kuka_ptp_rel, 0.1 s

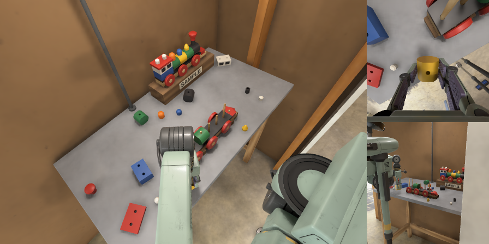R joints -99 105 70 143 66 90 -13, 478 107 64, 0 1 -100, -56 -83 -1, 46. Torso joints 613. Base. Camera 303 227 667, 46 -38 -81, -72 -69 -9

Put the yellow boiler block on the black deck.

PTP_REL {A1 2.98, A2 1.38, A3 -3.00, A4 -1.03, A5 -3.30, A6 1.12, A7 1.18}
GRIP(36.0)
